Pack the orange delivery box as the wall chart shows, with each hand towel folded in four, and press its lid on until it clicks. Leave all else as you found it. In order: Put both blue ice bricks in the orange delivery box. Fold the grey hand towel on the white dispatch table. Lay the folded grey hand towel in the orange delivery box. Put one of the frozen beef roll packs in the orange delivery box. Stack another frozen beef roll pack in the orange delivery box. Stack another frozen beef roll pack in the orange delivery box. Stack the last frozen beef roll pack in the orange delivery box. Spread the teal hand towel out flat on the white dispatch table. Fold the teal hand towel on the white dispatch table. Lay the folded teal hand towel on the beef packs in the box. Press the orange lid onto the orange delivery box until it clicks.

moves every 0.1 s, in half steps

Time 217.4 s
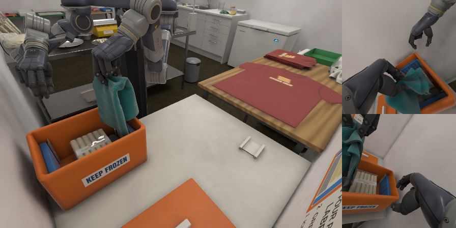C538 R399579371508596471524470408045t515517625i523577625m506577625r490540566l479539560e334580447 L452565370489599491575515565009t516471625i523446627m506447627r490457556l478458551e487582427

L500558500502498496500
L496560498502500496500
L489556490502500496500
L480548484504500495500
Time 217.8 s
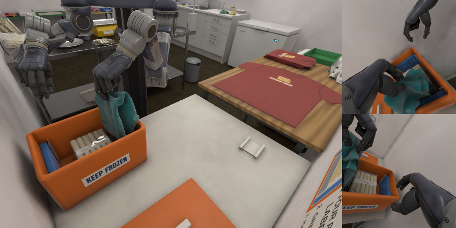C538 R400579371508596471524470408045t515517625i523577625m506577625r490540566l479539560e334580447 L450578368492599493575511565009t516471625i523447627m506447627r490457556l478458551e487590431

L469540475504500495500
L460534469502500496500
L458532465502500496500
L459534467504500495500
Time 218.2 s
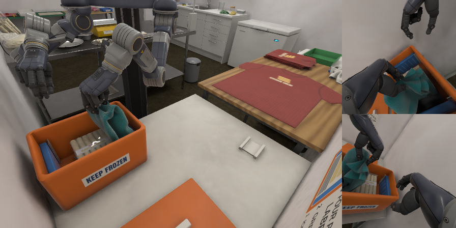C538 R399579371508596471524470407045t515517625i523577625m506577625r490540566l479539560e334580447 L442586360495600496575506566009t516471625i523447627m506448627r490457556l478458551e484589431

L459536467504500495500
L462538467502500496500
L464542471502500496500
L467544471502500496500
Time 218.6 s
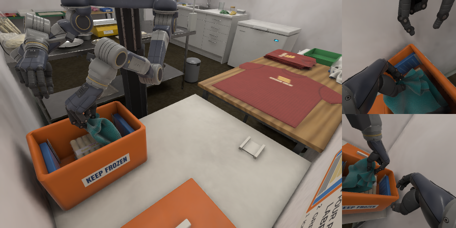C538 R399579371508596471524470408045t515517625i523577625m506577625r490540566l479539560e334580447 L433596353499600499576501565009t516472625i523447626m506448627r490457556l478458551e480585429

L468546473
L470546476502498499500
L475544480
L479538483
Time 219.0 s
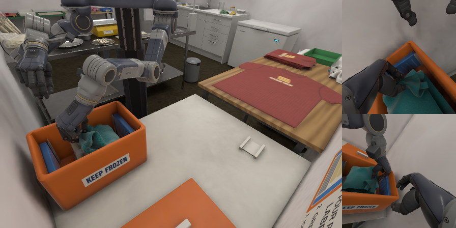C538 R399579371508596471524470407045t515517625i523577625m506577625r490540566l479539560e334580447 L427606347500600501575500566009t516472625i523447626m506448627r490457556l478458551e477582429

L484530487497500499500
L487524492
L492516495
L496508498
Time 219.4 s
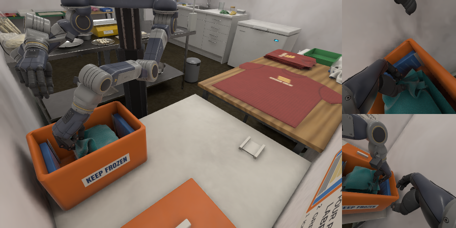C538 R399579371508596471524470408045t515517625i523577625m506577625r490540566l479539560e334580447 L424611345500600500575500566009t516472625i523447626m506448627r490457556l478458551e475581428

L500504500
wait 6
Rt500499500i500501500
Rt500495501i500507502m500503501r500500503
Rt500485501i499515502m499512502r499499520l501497508
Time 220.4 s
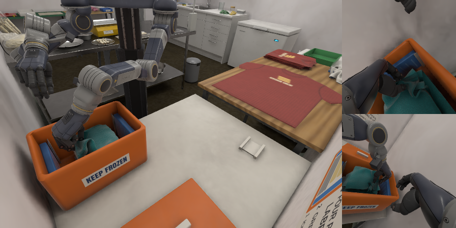C538 R399579371508596471524470408047t515516625i524579626m506578625r490540566l479539560e334580447 L424611345500600500575500566009t516472625i523447626m506448627r490457556l478458551e475581428

Rt500477499i498524499m498521501r497520547l499506533
Rt500477497i498521497m498525499r496548552l495534547
Rr498561534l491564533
Rt500492499r500548509l493558510
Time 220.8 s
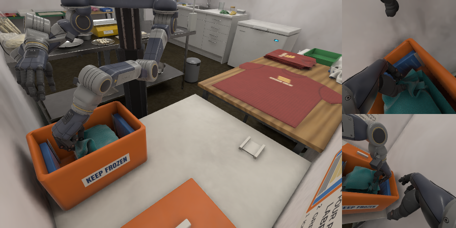C538 R399579371508596471524470408096t515491623i522604625m504603626r487581623l474569609e334580447 L424611345500600500575500566009t516472625i523447626m506448627r490457556l478458551e475581428

Rr501522499
Rr500510498l500511495
Rl501504497
hold
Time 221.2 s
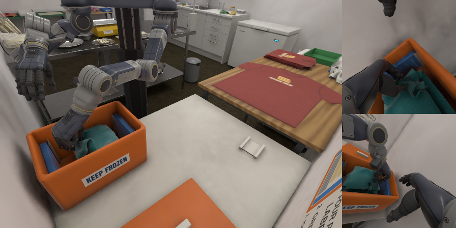C538 R399579371508596471524470408096t515488623i521605624m504606625r487606622l472603603e334580447 L424611345500600500575500566009t516472625i523447626m506448627r490457556l478458551e475581428

R503494501 L501498502t502467487i496516493m499515491
R506484498 Lt500485495i500499499m500498497r500500503l500500502
R511472498 L501496502t499508499i503478500m501480499r500504505l501503505
R515462493 L502492503t499519499i505472499m501468499r500503509l501502507
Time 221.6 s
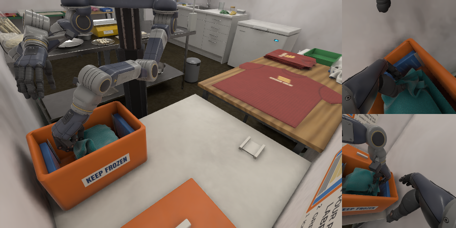C538 R400576371508595471524470408096t515488623i521605624m504606625r487606622l473601604e335578445 L424611345500600500575500566016t516471624i522440627m506440626r490458559l478459553e475580428

R516456492 L502486503t498523499m500473498
R518456491 L501476502i500485498l500500504
R516466492 L502460503t500505500i500494500m500496500
R514480496 L508444509i500498500m500501501r500500501
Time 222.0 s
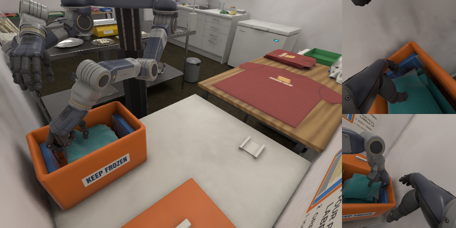C538 R404567368508596472524471407096t515488623i521605624m504606625r487606622l473601604e337571438 L424606345500600500575500566063t515493624i524415625m506414625r490460565l479461559e474579427

R509492499 L516434518500496500500
L529436534502494499500t500499500
R501498502 L544448550502492499500t500499500
L560466566502488499500
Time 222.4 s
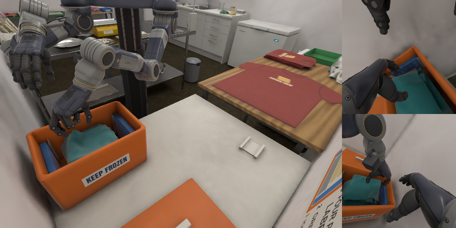C538 R404566368508596471524470407096t515488623i521605624m504606625r487606622l473601604e337570437 L429593351501600500572500569061t515491624i524416626m506416626r490460566l479461560e477581428

L570482578503488498500t500492500i500507500m500508500
L575488582503488498500t500488500i500512500m500512500
L578490583503488498500t500493500i500508500m500508500
L577492586504488499500t501493499i499503499m500503499r500500499l500500499
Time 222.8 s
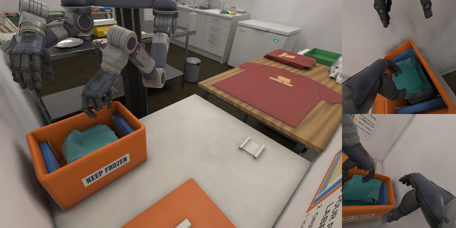C538 R404566368508596471524470408096t515488623i521605624m504606625r487606622l473601604e337570437 L445590368502600501565498576042t515482624i524425626m506425626r490460566l479461560e484593435

L575490585504488499500t501500500i500503500m500503500r500499500l501500500
L576490584505488497500t500497500i500503500
L574494581505488497500t500494499i500504500m500504499
L566502572503488498500t500499500i500501500m500501500e571520521
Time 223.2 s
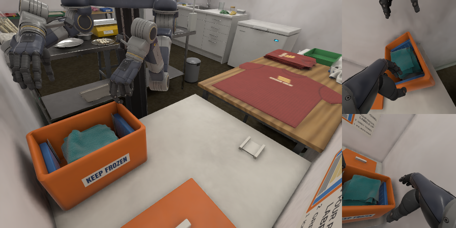C538 R404566368508596471524470408096t515488623i521605624m504606625r487606622l473601604e337570437 L461588386502600503558496581035t515478624i524428625m506428625r490459566l479461559e490601441

L560510566503490498500t500495499i500504499m500503499e612514522
L563526567504490499500t500502501i500499500m500499501e604520542
L565542570504488499500i500499500m500499500e576532565
L561556572504488499500e547544586
